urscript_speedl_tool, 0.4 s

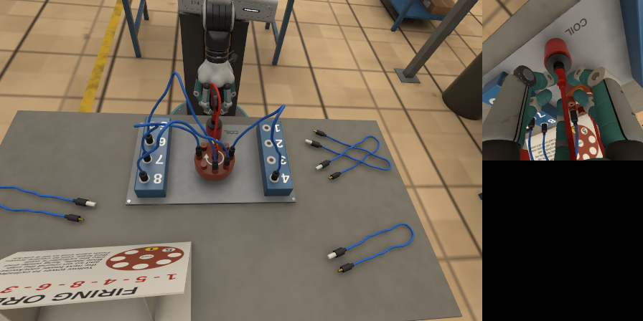R -10 591 564, 1 97 -23, 12 -23 -97, 32, tips 0 -24 147, 22 -7 147, 14 19 147, -14 19 147, -23 -8 147. Base. Camera 1537, 10 84 54, 99 -12 0

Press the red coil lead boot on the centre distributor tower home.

speedl(in_tool([0.007, -0.055, -0.083, 0.00, 0.00, 0.00]), a=5)
rq_move(205)
set_thumb([0.000, 0.000, 0.000])
set_index([0.000, 0.000, 0.000])
set_middle([0.000, 0.000, 0.000])
set_ring([0.000, 0.000, 0.000])
set_little([0.000, 0.000, 0.000])
set_base([0.000, 0.000, 0.000])
